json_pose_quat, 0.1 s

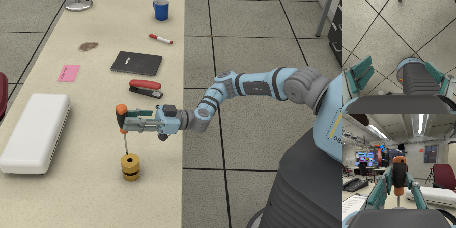R 482 -497 247, 85 -44 28, -46 -89 0, 33. L 552 212 60, 0 0 -100, 0 -100 0, 120. Camera 894 120 951, -50 -53 -68, -73 68 0
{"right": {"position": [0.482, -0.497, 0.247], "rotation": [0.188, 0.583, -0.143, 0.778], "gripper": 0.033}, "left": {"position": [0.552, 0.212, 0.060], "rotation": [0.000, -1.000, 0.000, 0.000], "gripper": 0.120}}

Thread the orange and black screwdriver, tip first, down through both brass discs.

{"right": {"position": [0.482, -0.490, 0.246], "rotation": [0.188, 0.582, -0.141, 0.778], "gripper": 0.017}, "left": {"position": [0.552, 0.211, 0.060]}}
